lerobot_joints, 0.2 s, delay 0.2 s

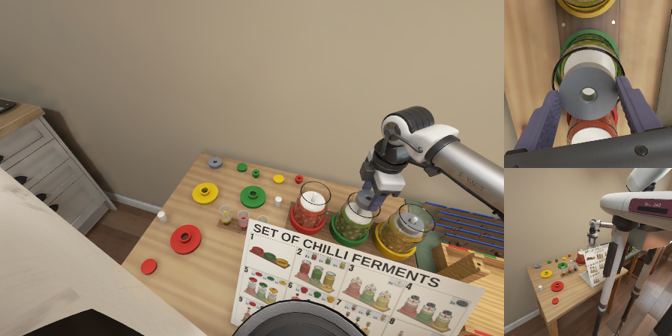R joints 62 100 -87 114 -84 91 -62, 694 -51 200, 3 -7 -100, -92 -40 0, 56. Torso joints 680. Base. Camera 239 41 672, 59 35 -73, 51 -86 0
{"j1.pos": 62.2, "j2.pos": 99.8, "j3.pos": -86.8, "j4.pos": 113.8, "j5.pos": -83.8, "j6.pos": 90.9, "j7.pos": -61.5, "grip.pos": 51, "t1.pos": 679.8, "forward.pos": 0.0, "left.pos": 0.0, "turn_left.pos": 0.0}

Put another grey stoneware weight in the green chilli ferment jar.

{"j1.pos": 62.0, "j2.pos": 98.8, "j3.pos": -88.5, "j4.pos": 114.3, "j5.pos": -85.4, "j6.pos": 89.7, "j7.pos": -60.9, "grip.pos": 42, "t1.pos": 679.8, "forward.pos": -0.2, "left.pos": -0.1, "turn_left.pos": 0.0}
